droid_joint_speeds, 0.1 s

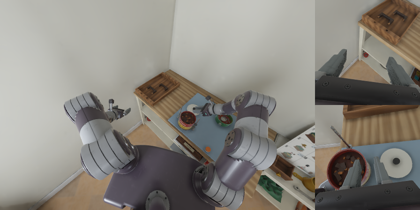R joints 15 40 32 81 72 47 40, 529 -156 963, 29 64 -71, 90 -43 -2, 32. L joints 53 -14 88 88 -65 -42 -160, 380 389 987, 78 3 -62, 3 -100 -1, 94. Torso joints 787. Base. Camera 13 20 1653, 57 15 -81, 26 -97 0

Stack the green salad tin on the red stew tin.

[0.32, -0.20, 0.13, 0.13, 0.38, -0.18, -0.08, 0.66, 0.00, 0.01, 0.00, 0.00, 0.00, 0.00, 0.00, 0.00, 0.000, 0.000, 0.000, 0.00]
